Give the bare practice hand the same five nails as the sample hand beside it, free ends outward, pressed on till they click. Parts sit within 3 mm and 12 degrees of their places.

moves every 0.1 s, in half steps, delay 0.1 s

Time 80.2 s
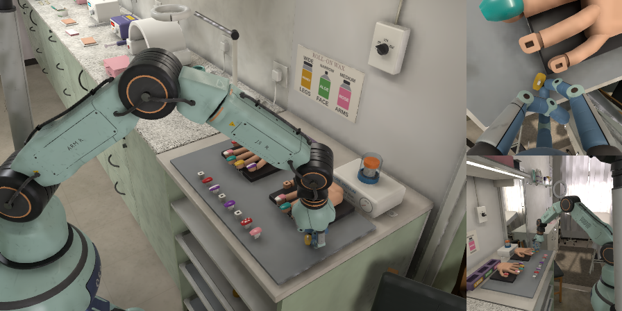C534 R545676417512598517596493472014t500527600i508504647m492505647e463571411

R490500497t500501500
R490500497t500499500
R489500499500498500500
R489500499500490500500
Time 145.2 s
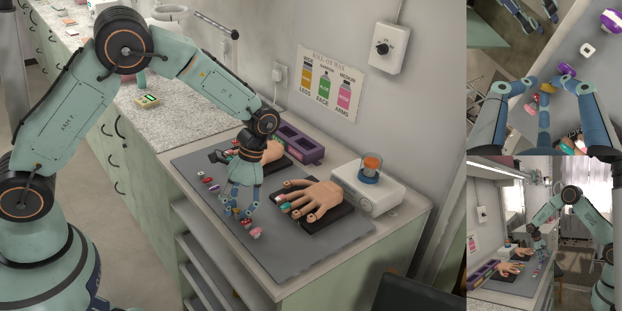C534 R498671438476595481576531558027t500479647i519511646m481511647e448557429

R500498500
hold
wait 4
Ri495497501m505497500
hold
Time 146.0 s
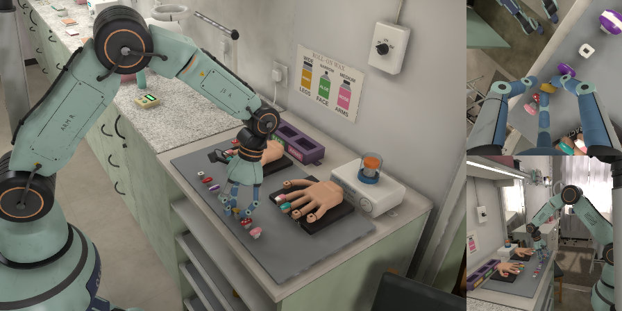C534 R498670438476595481576531558027t500479647i519511646m481511647e448557429

Ri495497500m506497500
Ri496498499
Ri493497498m507497499
Ri491496497m508497498
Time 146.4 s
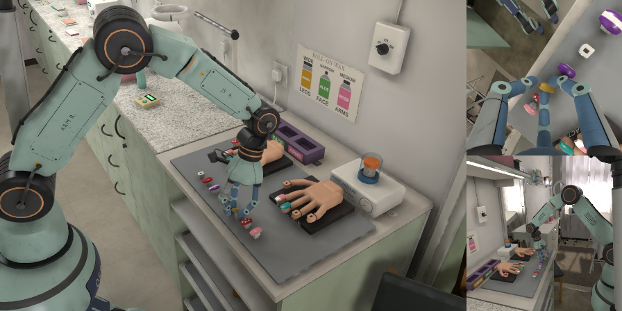C534 R498670438476595481576531558021t500479647i515508648m485508648e448557429

Ri491497497m509497497
Ri489497496m511497495
Ri488499495m511499495
Ri488500495m512501495
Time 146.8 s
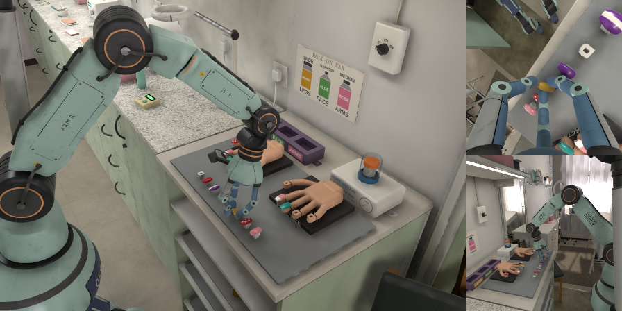C534 R498670438476595481576531558019t500479647i514506648m486506648e448557429

hold
hold
hold
R500498500
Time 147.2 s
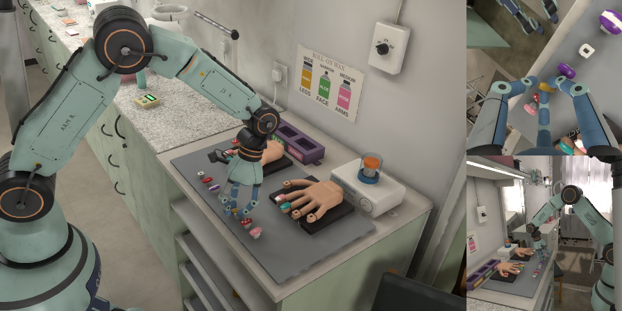C534 R498671438476595481576531558019t500479647i514507648m486508648e448557429

R500494500
R500494500
R500496500
hold
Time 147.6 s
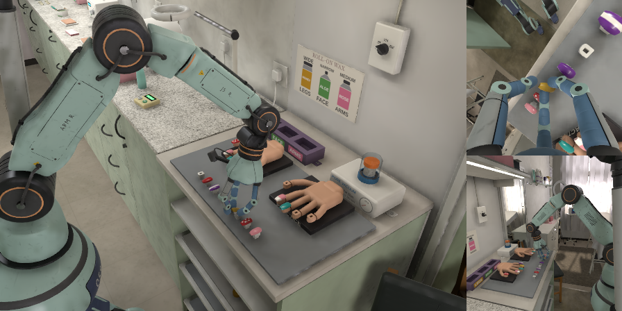C534 R498670438476595481576531558019t500479647i514507648m486508648e447557429

hold
hold
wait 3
R502484501
R504466500
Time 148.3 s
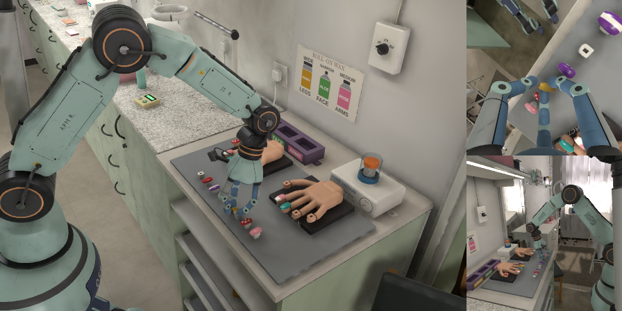C534 R498669438475595481576531558019t500479647i514507648m486508648e447557429

R520448497
R539442494500502500500
R565460489498504499500
R584484486498506499500
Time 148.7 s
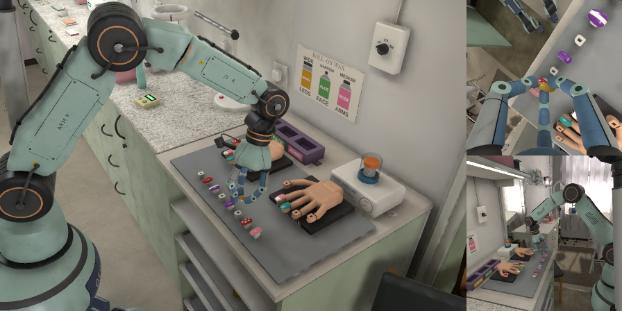C534 R504658437476595482576530557019t500479647i514507648m486508648e446555428

R593496486498508499500
R593500486496508498500
R586502486496506498500
R581502488496504498500
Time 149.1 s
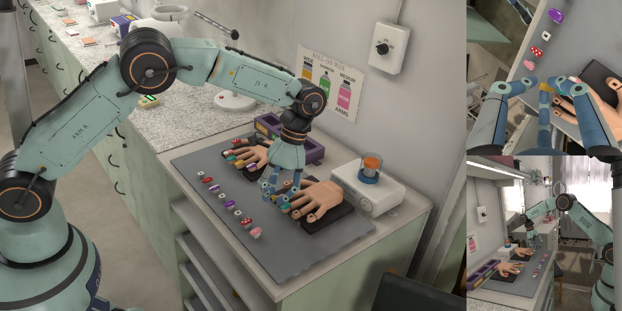C534 R525657434475595481579531552019t500479647i514507648m486508648e458567428

R562504490498504499500
R542506493499502497500
R522504498
hold
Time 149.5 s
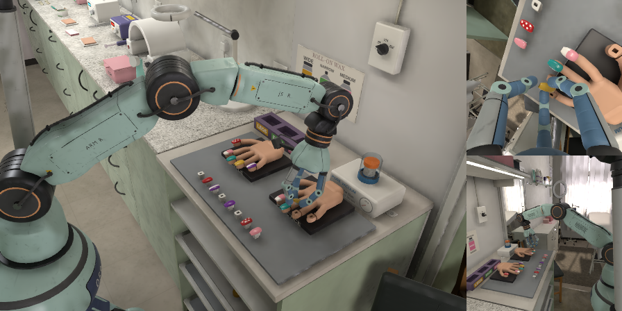C534 R537658432475595481581531550019t500479647i514507648m486508648e468581428

hold
hold
hold
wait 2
R500512500i499500499m501499499
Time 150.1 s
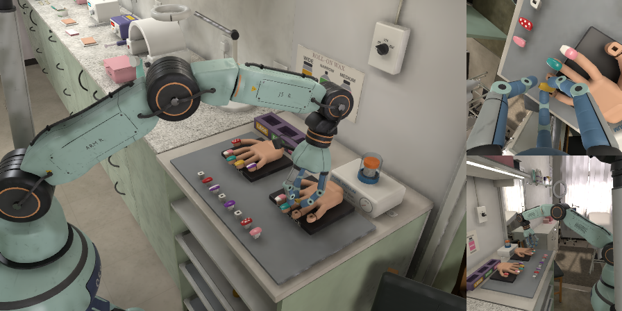C534 R537658432476595481581531550019t500479647i514507648m486508648e468581428

R500522500
R500522500
R500516500m502500499
R500512500
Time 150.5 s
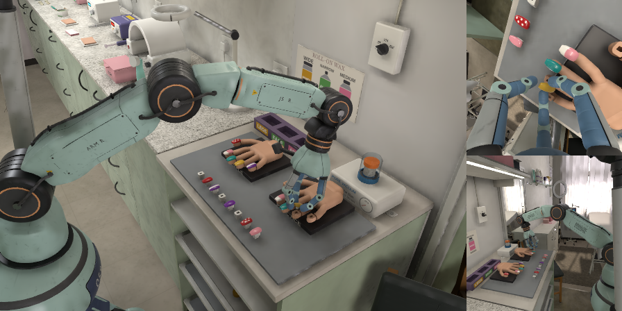C534 R537662432476595481581531550020t500479647i515507647m485507648e469582428

R500508500i498499499
R500506500
R500504500
hold
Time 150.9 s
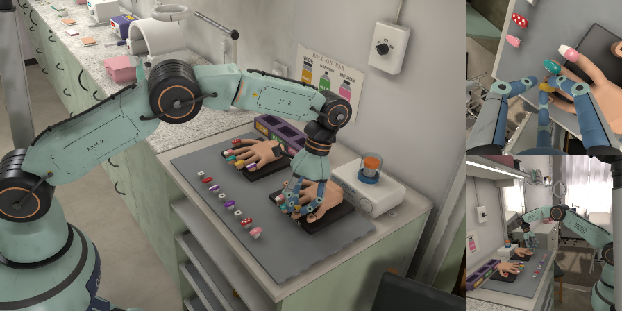C534 R537664432476595481581531550020t500479647i515507647m485507648e469583428

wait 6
R498502499
R499504497
hold
R500504500
